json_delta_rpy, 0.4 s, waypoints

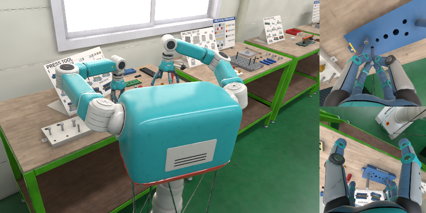R 404 -111 227, 0 0 -100, 0 100 0, 126, tips 0 -73 123, 72 0 123, 0 72 123, -72 0 123. L 498 123 101, 0 0 -100, 66 -75 0, 4, tips 0 8 122, 9 0 123, 0 -9 123, -8 0 123. Base. Camera -668 366 801, 78 -33 -53, -35 -93 7

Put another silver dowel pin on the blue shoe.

{"right": {"position": {"x": -0.1, "y": 0.0, "z": 0.0}}, "left": {"position": {"x": 1.7, "y": 0.7, "z": -3.4}, "rotation": {"roll": 0.4, "pitch": 0.3, "yaw": 0.0}, "grip": 0.00, "thumb": {"thumb_x": 0.0, "thumb_y": -14.0, "thumb_z": -8.1}, "index": {"index_x": -24.1, "index_y": 0.0, "index_z": -16.4}, "middle": {"middle_x": 1.0, "middle_y": 22.0, "middle_z": -16.0}, "ring": {"ring_x": 23.0, "ring_y": 0.0, "ring_z": -15.1}}}
